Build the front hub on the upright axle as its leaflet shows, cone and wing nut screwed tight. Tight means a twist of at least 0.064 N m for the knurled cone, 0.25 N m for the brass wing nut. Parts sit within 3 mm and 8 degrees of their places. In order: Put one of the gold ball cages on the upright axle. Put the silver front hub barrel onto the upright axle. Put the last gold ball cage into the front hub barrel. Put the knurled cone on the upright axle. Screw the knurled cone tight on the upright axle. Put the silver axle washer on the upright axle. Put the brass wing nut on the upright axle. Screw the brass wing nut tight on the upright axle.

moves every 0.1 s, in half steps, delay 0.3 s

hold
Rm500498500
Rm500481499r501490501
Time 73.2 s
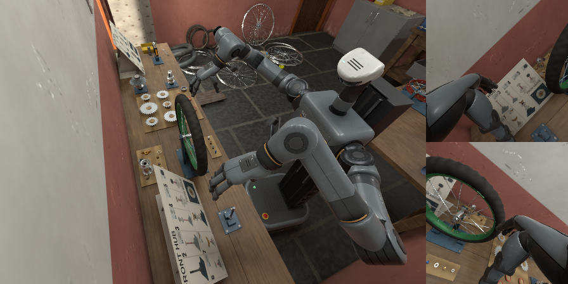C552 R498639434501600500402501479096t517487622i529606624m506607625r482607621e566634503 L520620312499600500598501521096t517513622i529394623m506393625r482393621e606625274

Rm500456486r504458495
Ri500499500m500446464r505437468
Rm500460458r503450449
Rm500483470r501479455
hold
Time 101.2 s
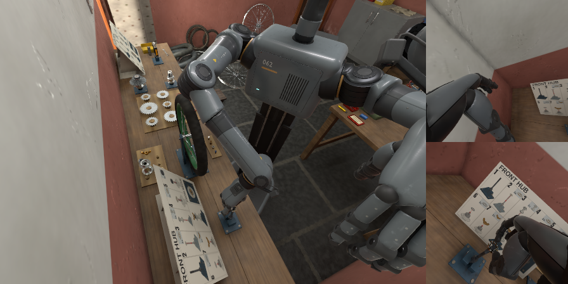C552 R527684316500600500414500449010t517527608i525563609m506545563r486543557e492581371 L552562275499600500556501583096t517513622i529394623m506393625r482393621e640566307

R495544504477500488500
R495544504475500487500
R495544504475500487500
R495546504478500486500
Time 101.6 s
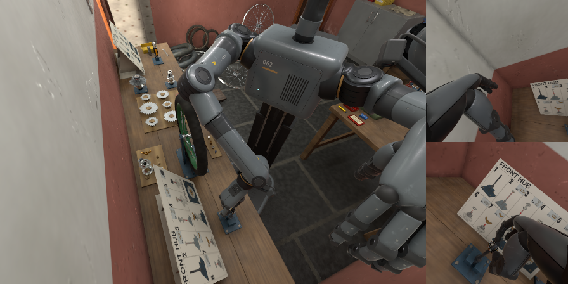C552 R527690316504600493414500449010t517527608i525563609m506545563r486543557e491585372 L552562275499600500556501583096t517513622i529394623m506393625r482393621e640566307

R496546503487500491500
R497544501
R499536502
R499528502
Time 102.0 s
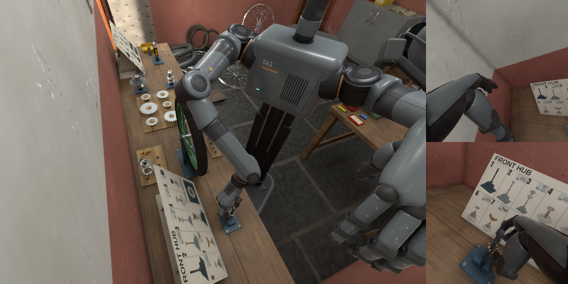C552 R527699316515596476414500449010t517527608i525562609m506545563r486543557e488591374 L552562275499600500556501583096t517513622i529394623m506393625r482393621e640566307

R497516501
hold
hold
Rt501507497i499495498
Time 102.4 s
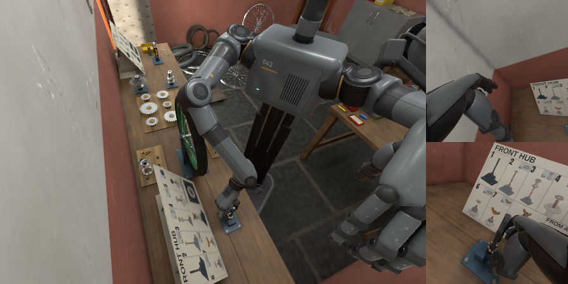C552 R527708316516595474414500449010t517527608i525562609m506545563r486543557e490598374 L552562275499600500556501583096t517513622i529394623m506393625r482393621e640566307

Rt501505498i500496499
Rt500502499i500499499
Rt500499500i500501500
Rt500498500
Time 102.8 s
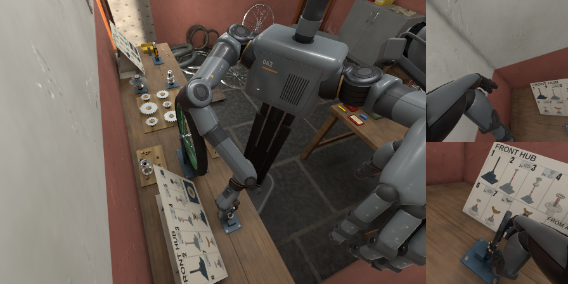C552 R527708317516595474414500449010t517527608i525562609m506545563r486543557e490598374 L552562275499600500556501583096t517513622i529394623m506393625r482393621e640566307

R498500499t500497500i500503500
Rt500497500i500503500
Rt500495500i500507500m500499503r500499502
Ri500507500m500499507r500499505
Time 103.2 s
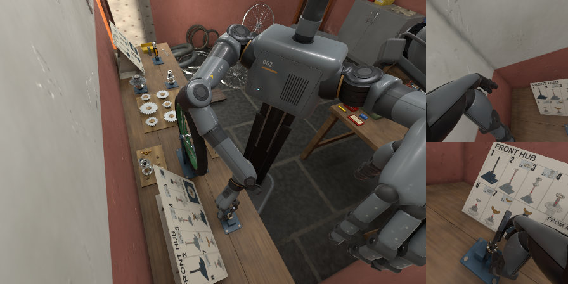C552 R526708316516595474414500449012t517526608i525563609m506545563r486543557e490598374 L552562275499600500556501583096t517513622i529394623m506393625r482393621e640566307

Rm500498507r500499505
Rm500500506r500499506
R500498500t500500499m500500505r500499505
R500484500
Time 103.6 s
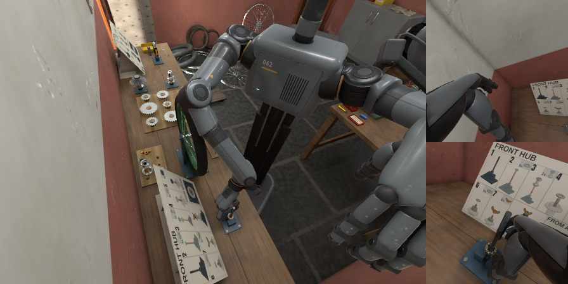C552 R526708316516595474414500449020t517521608i526570609m506544567r487542559e490598374 L552562275499600500556501583096t517513622i529394623m506393625r482393621e640566307

R500468500502500501500
R501452498510500507500r500500501
R504442497518500512500
R505432496523500512500
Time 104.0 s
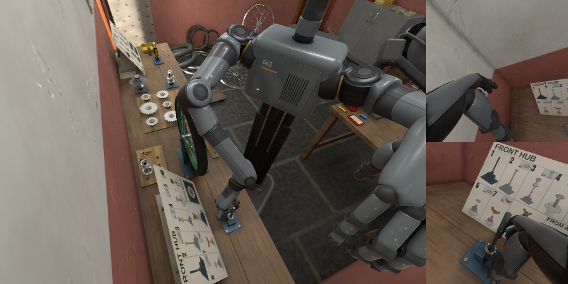C552 R526707316516595474414500449021t517520607i526572609m506543574r487540566e490597374 L552562275499600500556501583096t517513622i529394623m506393625r482393621e640566307

R505424496525500513500
R502420496525500513500
R502420496523500512500
R503432499514500508500
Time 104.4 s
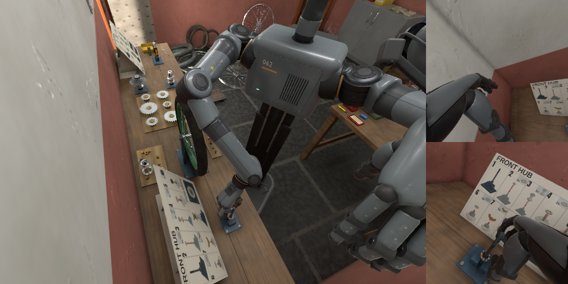C552 R527695316509598485414500449021t517520607i526572609m506543574r487540567e490588373 L552562275499600500556501583096t517513622i529394623m506393625r482393621e640566307

R502446501
R500470500502500501500
hold
R500500500
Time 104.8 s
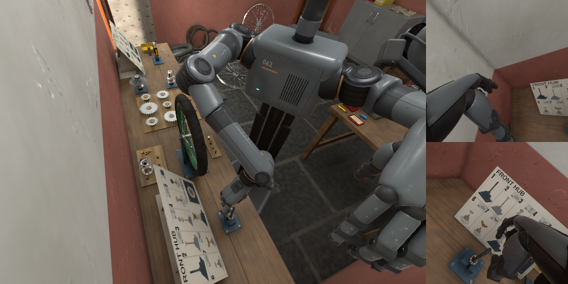C552 R527678316500600499414500449021t517520607i526572609m506543574r487540567e491577372 L552562275499600500556501583096t517513622i529394623m506393625r482393621e640566307

hold
Ri500501501
Rt500498504i500504506m500500505
Rt500490512i501514514m500502521
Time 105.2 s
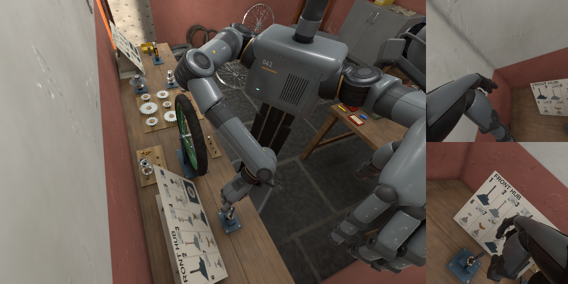C552 R527674316500600500414500449021t517520607i526572609m506543574r487540567e490574372 L552562275499600500556501583096t517513622i529394623m506393625r482393621e640566307

Rt500477515i502525514m500523541
Rt500473510i502527507m500556542
Rt500478502m500553525
Ri501507499m500536508
Rm500517500
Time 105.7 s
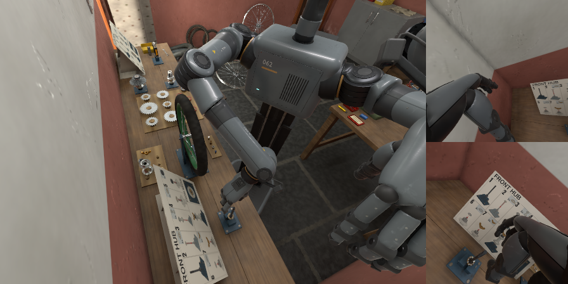C552 R527674316500600500414500449042t517509620i527589623m506547599r487540567e490574372 L552562275499600500556501583096t517513622i529394623m506393625r482393621e640566307

hold
hold
hold
hold
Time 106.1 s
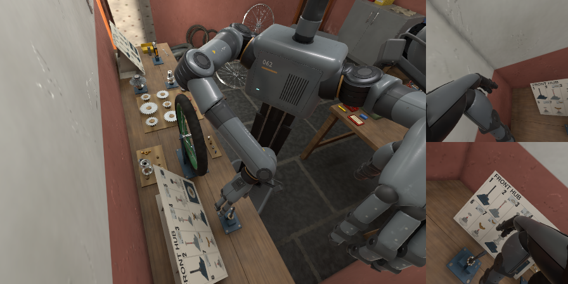C552 R527674316500600500414500449096t517488622i529606624m506603626r487540567e490574372 L552562275499600500556501583096t517513622i529394623m506393625r482393621e640566307

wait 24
R499474502t500509502i500498501m500498500
R494448503t500515502i499492501m500492500
R469434511499498502500t500517502i499489501m500488500
R445434523498498504500t500513500i499489500m500488500
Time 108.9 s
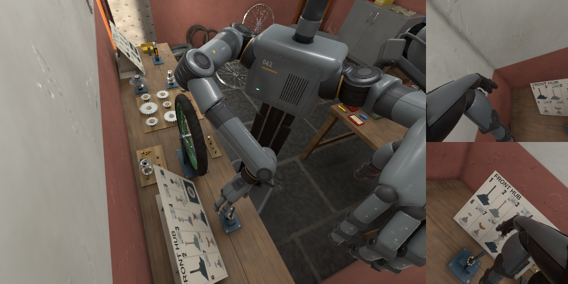C552 R527674316500600500414500449096t517488622i529604624m506607625r487540567e490574372 L552562275499600500556501583096t517513622i529394623m506393625r482393621e640566307

R428438529498496504500t500511500i499491500m500488500
R418444533500496504500t500512500i499491500m500488500
R413448535499496506500t500509500i499490500m500488500
R413452535499494506500i499491500m500488500
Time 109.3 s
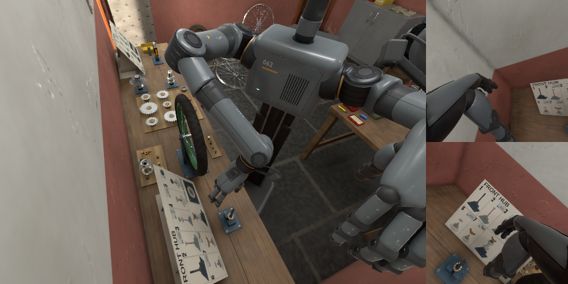C552 R518660319498600499415498448069t517507624i528591625m506593625r487540567e484564378 L553562275499600500556501583096t517513622i529394623m506393625r482393621e641566307

R411458539500494504500t500503500i500496500m500495500
R411464543500496504500i500495500m500496500
R410472549501496503500t500506499i500496499m500497499r500500499e465474595
R410478554t500500499m500498500r500499500
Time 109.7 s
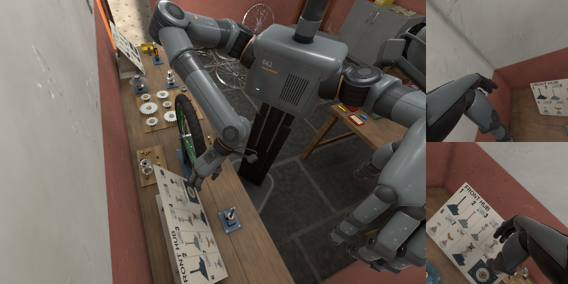C552 R499649327495600497417494444046t517517624i527580625m506578625r487540567e472554394 L552562275499600500556501583096t517513622i529394623m506393625r482393621e640566307

R412486557500496500500t500499500r500499500
R416494559r500500501
R417500562503498499500i500501500
R417506566504498497500
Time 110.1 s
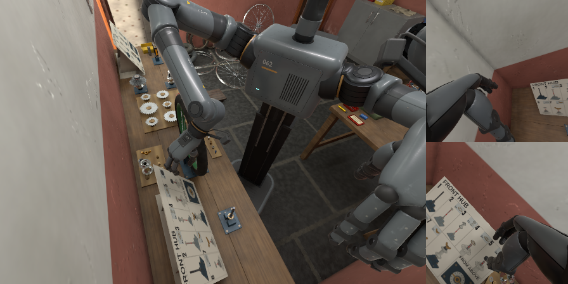C552 R479643338494600497419493442039t517519623i526575624m506575625r487540566e464549416 L552562275499600500556501583096t517513622i529394623m506393625r482393621e641566307

R418514567504498497500
R419518570502498496500
R422522569502498496500
R422526569503500495500
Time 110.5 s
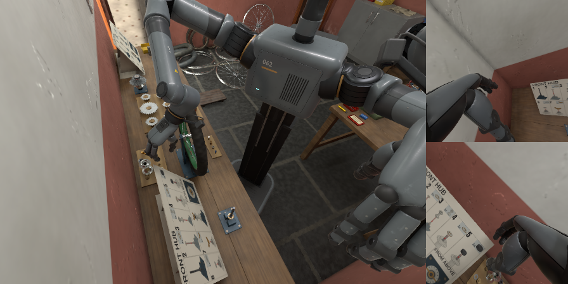C552 R460643352495600498420495440041t517518624i526576624m506576625r487540567e460551439 L552562275499600500556501583096t517513622i529394623m506393625r482393621e641566307

R424534566503504495500
R428544559501508494500
R442562537499516493500
R456582519498522495500
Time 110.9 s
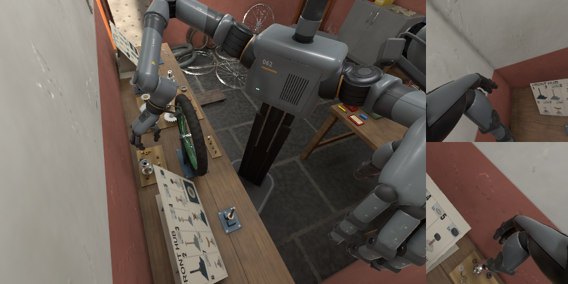C552 R443649367499600500421499439042t517518624i526576624m506576625r487540567e462557459 L552562275499600500556501583096t517513622i529394623m506393625r482393621e641566307

R472596505499516497500
R480602499499506502500
R485598499500496504500
R488586501500490504500e482532445
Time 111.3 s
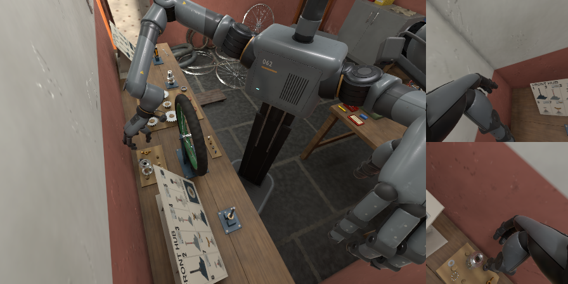C552 R431664374503600500414503449042t517518624i526576624m506576625r487540567e461561459 L552562275499600500556501583096t517513622i529394623m506393625r482393621e641566307

R492568502500490504500e488528459
R495548502500492504500e492524473
R497526501499494502500
hold
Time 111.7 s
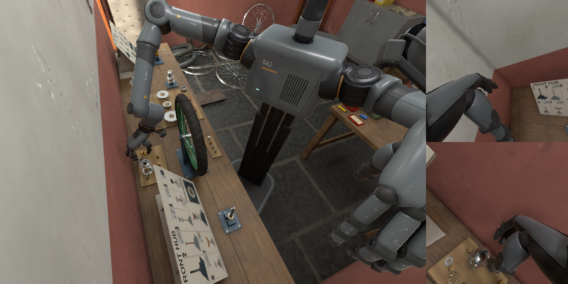C552 R428685374501600500416501446042t517518624i526576624m506576625r487540567e456567446 L552562275499600500556501583096t517513622i529394623m506393625r482393621e641566307

hold
hold
hold
hold
hold
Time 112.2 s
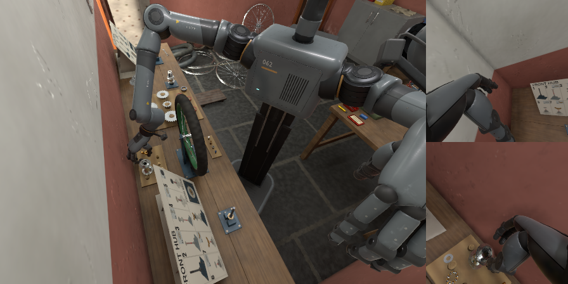C552 R427689375500600500418500443042t517518624i526576624m506576625r487540567e455570442 L552562275499600500556501583096t517513622i529394623m506393625r482393621e640566307

R498520499
R495538497
R495540497
R496532498
R500522500
R502514501
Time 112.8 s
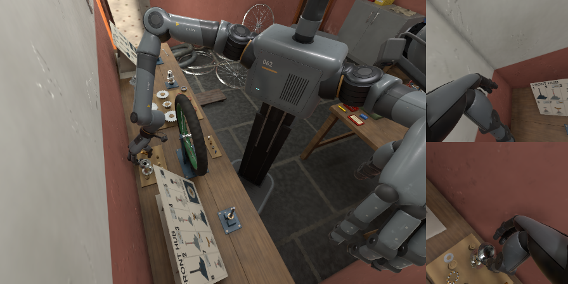C552 R427693375500600500418500443042t517518624i526576624m506576625r487540567e454573440 L552562275499600500556501583096t517513622i529394623m506393625r482393621e640566307

R502510501
R500506500
R500502500
hold
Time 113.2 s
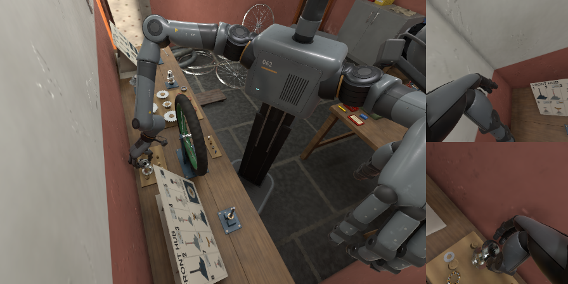C552 R427699374501600500418500443042t517518624i526576624m506576625r487540567e454577437 L552562275499600500556501583096t517513622i529394623m506393625r482393621e640566307

Rt500505500i500496500m500495500
hold
Rt500505500i500496500m500499500
Rt501500500i500496500
Rt500499500i500496500
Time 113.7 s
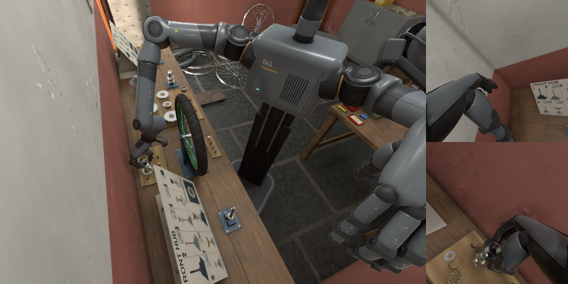C552 R427700374500600500418500443039t517519624i526574624m506574625r487540567e454577437 L552562275499600500556501583096t517513622i529394623m506393625r482393621e640566307

Ri500496500
Rt501510498m500495498r500500498
Rt502520496i499493498m500490497r500500497
Rt503527493i499489497m500487496r500500497
Rr500500497
Rr500500497
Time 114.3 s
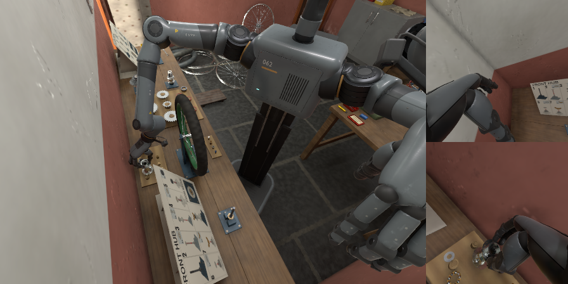C552 R426699374500600500418500443035t517520624i526570625m506573625r487540567e454577437 L552562275499600500556501583096t517513622i529394623m506393625r482393621e640566307

Rt503526492r500500497
Rr500500497
hold
Rr500501497
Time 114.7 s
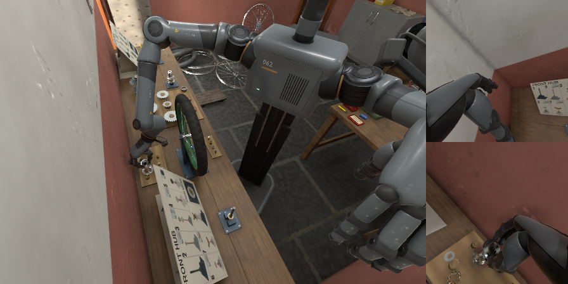C552 R427699374500600500418500443034t516521624i526571625m506573625r487540563e454577437 L552562275499600500556501583096t517513622i529394623m506393625r482393621e640566307

R500496500
R500484500
R502464501t503518496i499492498m500490497r500501498
R504446505t503517496
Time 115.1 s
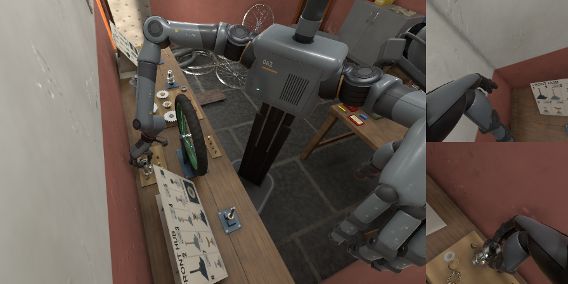C552 R427699374500600500418500443034t515522623i526571625m506574625r487541559e454577437 L552562275499600500556501583096t517513622i529394623m506393625r482393621e640566307

R512428504500496500500t503519496i499491498r500501499
R521412502501492498500t503521494i499490497m500488496e516454559
R528402499501488498500t503524493i499489497r500501500
R534400496501484498500t503525493i499488497m500487496
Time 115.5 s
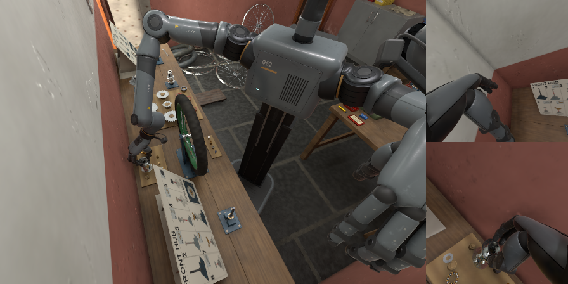C552 R427692374500600500418500443033t516523623i526571625m506573625r487542557e454572441 L552562275499600500556501583096t517513622i529394623m506393625r482393621e640566307

R540398494504484497500
R542400493504482497500
R545402488503482499500
R550402484503482499500
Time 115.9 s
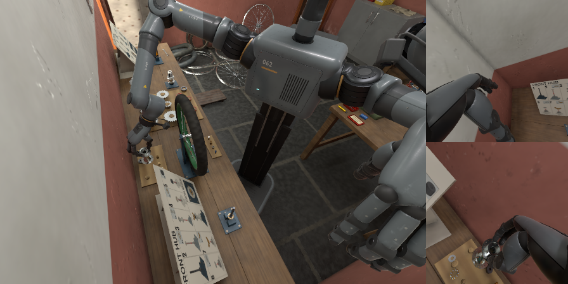C552 R433672374501600501423501436033t515523623i526571625m506573625r486543556e459563455 L552562275499600500556501583096t517513622i529394623m506393625r482393621e640566307

R556412476503486499500
R564424462501490498500
R571442448499494497500
R575460436499498497500
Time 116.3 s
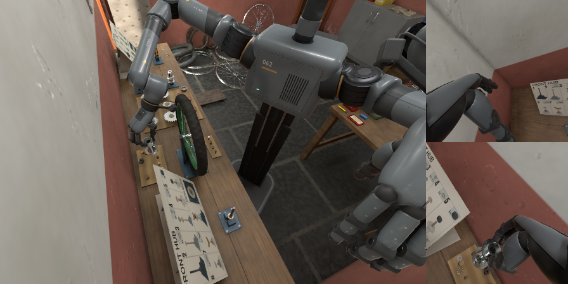C552 R442650372501600503432503427033t515523623i526571625m506574625r486543556e465561468 L552562275499600500556501583096t517513622i529394623m506393625r482393621e640566307

R577480428499504497500
R577494424497508496500
R576508423495510497500
R573518423495510497500
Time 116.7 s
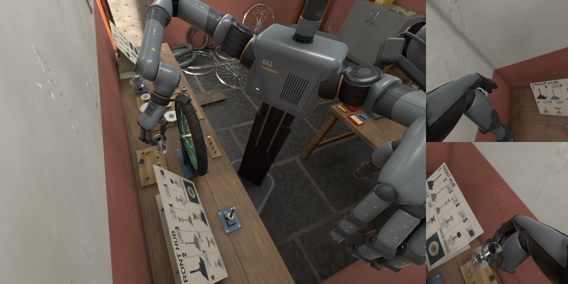C552 R457637362502600503435504424033t515523623i526571625m506574625r486543556e463558463 L552562275499600500556501583096t517513622i529394623m506393625r482393621e640566307

R570522424495512497500e498488376
R570524424496514498500
R574520426496514498500
R578520426496512498500
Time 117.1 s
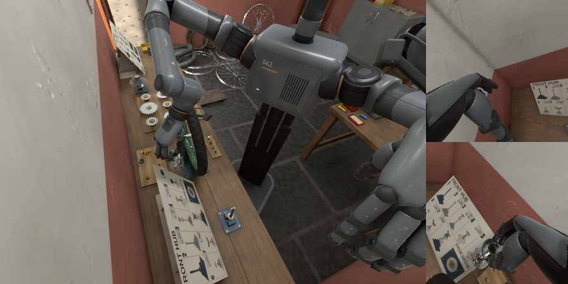C552 R474639345504600500430503428033t515523623i526571625m506574625r486543556e459554439 L552562275499600500556501583096t517513622i529394623m506393625r482393621e640566307

R581514430496512500500
R584508436497512501500
R590496446499508502500
R596482461503504504500e559494420
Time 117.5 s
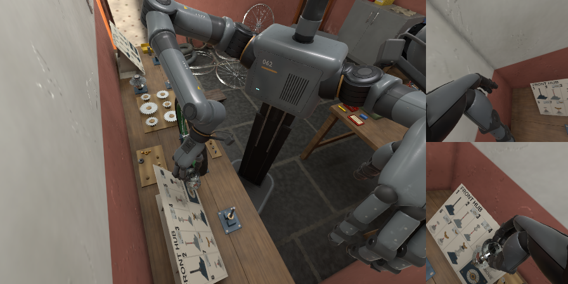C552 R491644328506600498423503436033t515523623i526571625m506574625r486543556e463554412 L552562275499600500556501583096t517513622i529394623m506393625r482393621e641566307

R599478476503504506500e566488429
R601484489505504507500
R582510496504506505500
R547552498501508503500
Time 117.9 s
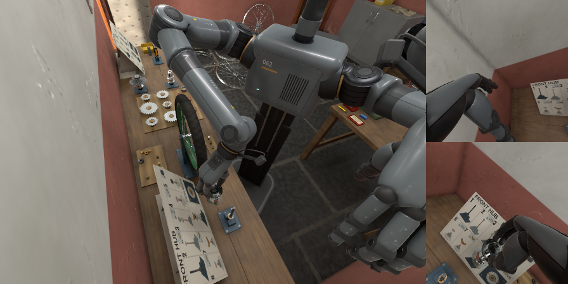C552 R510644316504600497419502441033t515523623i526571625m506574625r486543556e474556391 L552562275499600500556501583096t517513622i529394623m506393625r482393621e641566307

R517572498500510500500
R503560499500508500500
R500538500498504499500
hold
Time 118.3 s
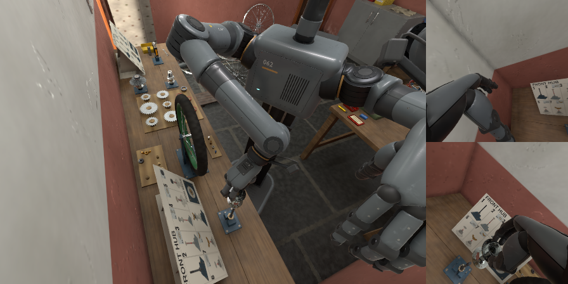C552 R528647315499600500416500445033t515523623i526571625m506574625r486543556e487558379 L553562275499600500556501583096t517513622i529394623m506393625r482393621e640566307

R502502501
R502498501500500500500
hold
hold
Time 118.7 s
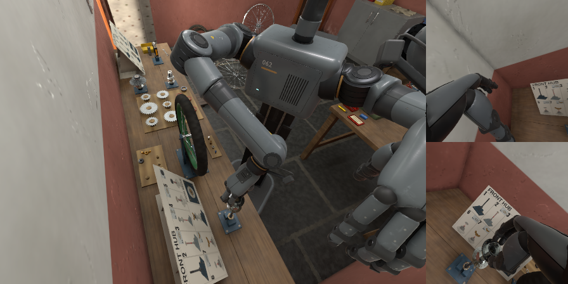C552 R528656314500600500414500449033t515523623i526571625m506574625r486543556e489563375 L552562275499600500556501583096t517513622i529394623m506393625r482393621e640566307

hold
hold
hold
hold
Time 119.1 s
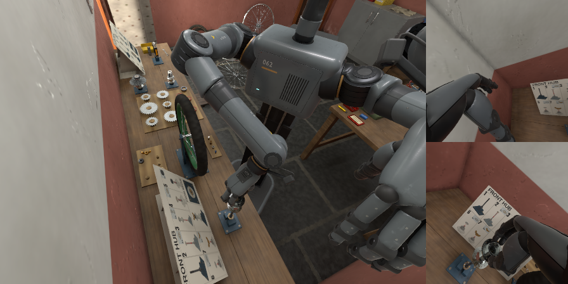C552 R528656314500600500414500449033t515523623i526571625m506574625r486543556e489564375 L552562275499600500556501583096t517513622i529394623m506393625r482393621e640566307

hold
R500508500
R497516501
R499518502
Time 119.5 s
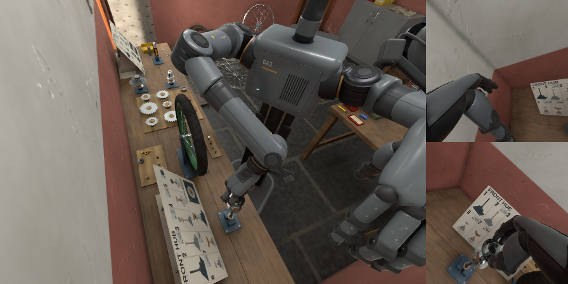C552 R528656314500600500414500449033t515523623i526571625m506574625r486543556e489564375 L552562275499600500556501583096t517513622i529394623m506393625r482393621e640566307

R500514500
R500512500
R499508502
R499506502
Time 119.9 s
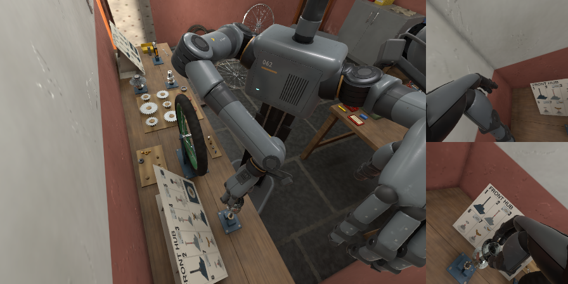C552 R528659314500600500414500449033t515523623i526571625m506574625r486543556e489565375 L552562275499600500556501583096t517513622i529394623m506393625r482393621e640566307

R500508500
R500512500
R500516500
R500524500
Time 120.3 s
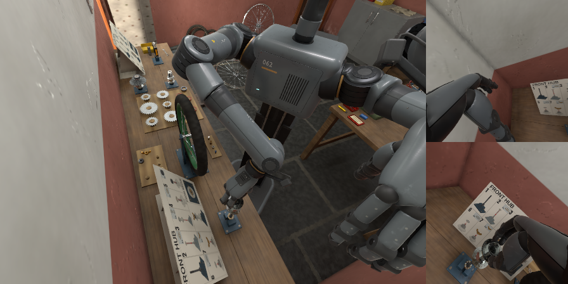C552 R528661314500600500414500449033t515523623i526571625m506574625r486543556e489566374 L552562275499600500556501583096t517513622i529394623m506393625r482393621e640566307

R500532500
R500540500
R500548500t502511496i499492498m500492498
R499550502t501506499
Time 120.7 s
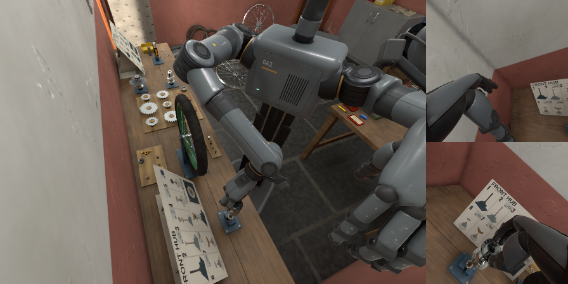C552 R528666314500600500414500449018t516532622i525567624m506566623r486543556e490569373 L552562275499600500556501583096t517513622i529394623m506393625r482393621e640566307

R502538501t498486507i500504503m500503504r500497510
R500518500t498488506i500503503m500503504
Rt499492505i500501502m500501503
Rt500501502i500496501m500496501
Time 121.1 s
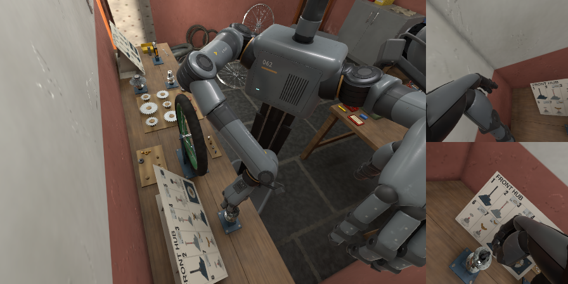C552 R528676314500600500414500449000t518547618i525558622m506556621r486543557e492575371 L552562275499600500556501583096t517513622i529394623m506393625r482393621e640566307

Rt500504500i500495500m500495500r500500501
R500500500t500505500i499494500m500495500
R500498500t500496500i500500499m500502500
R500484500t500489500i501508500m500509500
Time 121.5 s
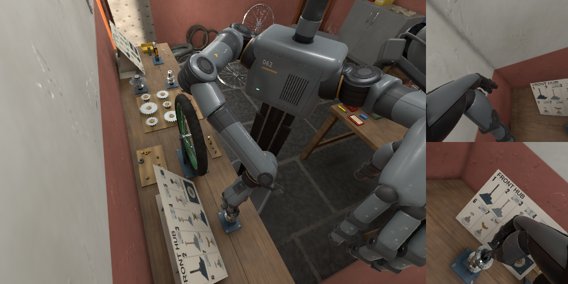C552 R528678314500600500414500449004t517538624i525559625m506557625r487540566e493577371 L552562275499600500556501583096t517513622i529394623m506393625r482393621e640566307

R500472500t500484500i501514500m500515500
R502480501t500483500i502517500m500517500
R501494503t500485500i501515500m500515500
hold
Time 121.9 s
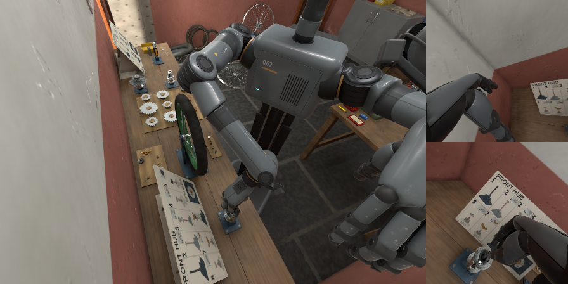C552 R528675314500600500414500449012t517533624i525561625m506561625r487540567e492576371 L552562275499600500556501583096t517513622i529394623m506393625r482393621e640567307

hold
hold
hold
Rt500498500i500502500m500498499
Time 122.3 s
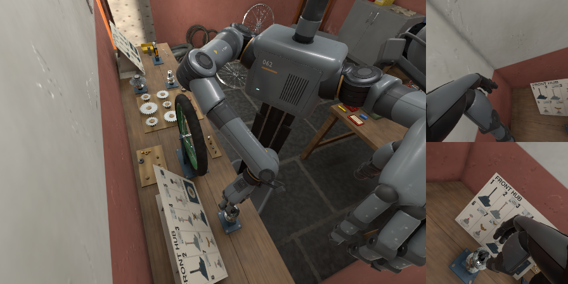C552 R528674315500600500414500449045t517517624i526578625m506578625r487540567e492574372 L552562275499600500556501583096t517513622i529394623m506393625r482393621e640566307

Rt500491501i501510502m500485492
Rt500481500i502517501m500474478
Rt500476499i502521499m500470464
Rt500481497i501516497m500482462
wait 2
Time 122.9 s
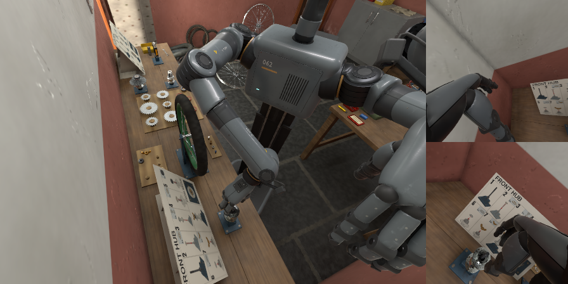C552 R528674314500600500414500449053t517506625i527589626m506562614r487540567e492574372 L552562275499600500556501583096t517513622i529394623m506393625r482393621e640566307

Rm500500496
hold
hold
hold
